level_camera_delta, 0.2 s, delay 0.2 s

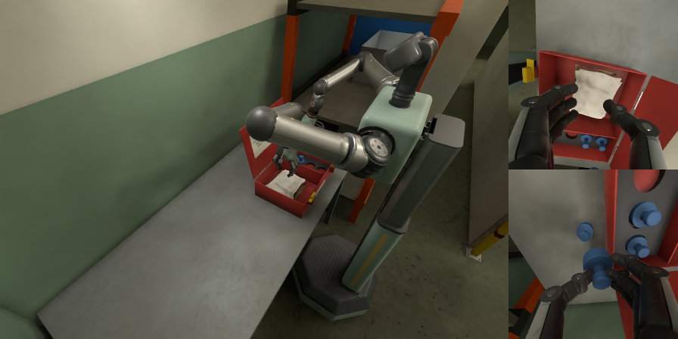R 292 840 1201, -18 98 12, -58 0 -81, 13, tips 0 -6 143, 23 34 146, 0 24 146, -23 34 146. L 139 781 831, 0 100 0, -89 0 45, 39, tips 0 24 145, 23 -31 147, 0 -33 146, -23 -30 146. Base. Camera 1016, -1 69 73, 100 1 0

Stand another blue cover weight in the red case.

R515499445497513505487t500508496i500500500m500488496r500500500 L500500500t500499500i500501500m500500500r500499500 B500500500
